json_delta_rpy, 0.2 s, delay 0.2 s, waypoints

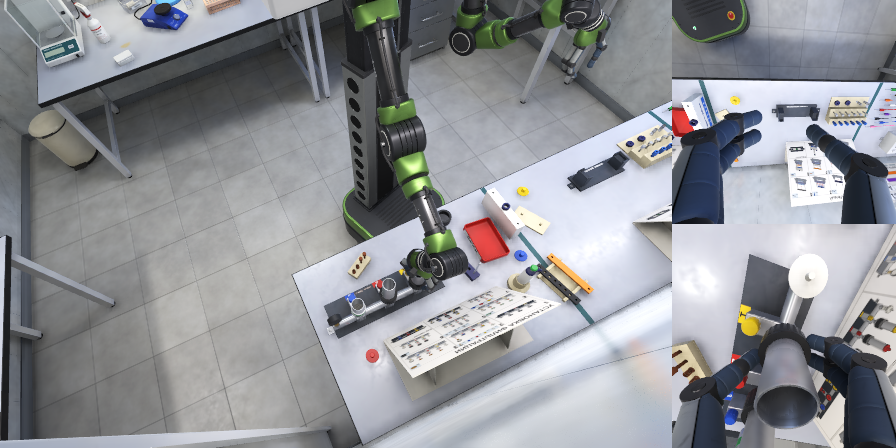R 514 -452 112, 2 0 -100, 100 10 2, 48, tips 0 -33 145, 12 32 147, -12 32 146. L 448 323 386, 20 5 -98, 34 93 12, 48, tips 0 33 145, 12 -32 147, -12 -32 146. Base. Camera 718 -824 1218, -42 25 -87, 66 74 -10

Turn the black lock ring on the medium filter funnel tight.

{"right": {"position": {"x": 0.7, "y": -1.0, "z": 0.1}, "rotation": {"roll": -0.1, "pitch": 0.1, "yaw": -59.3}, "grip": 0.26, "thumb": {"thumb_x": 0.0, "thumb_y": 13.1, "thumb_z": -2.7}, "index": {"index_x": 0.0, "index_y": -10.0, "index_z": -1.7}, "middle": {"middle_x": 0.0, "middle_y": -9.7, "middle_z": -1.7}}, "left": {"position": {"x": 0.5, "y": -0.6, "z": 0.0}, "rotation": {"roll": 0.1, "pitch": 0.2, "yaw": -0.3}, "thumb": {"thumb_x": 0.0, "thumb_y": 0.2, "thumb_z": 0.0}, "index": {"index_x": 0.0, "index_y": -0.4, "index_z": 0.1}, "middle": {"middle_x": 0.0, "middle_y": -0.8, "middle_z": 0.1}}, "base": {"forward": 0.0, "left": -0.3, "turn_left": 0.0}}
